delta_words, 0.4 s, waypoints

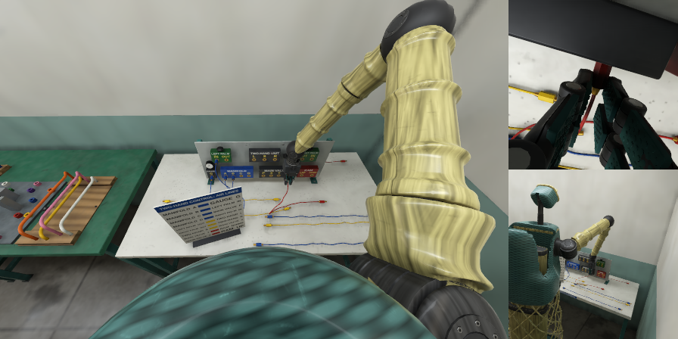R 190 756 585, 0 100 2, 100 0 1, 14. Base. Head -16 49. Camera 873, 0 75 66, 100 0 0

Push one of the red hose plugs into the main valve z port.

R away 14 tipaway 0 close 14 B500500500
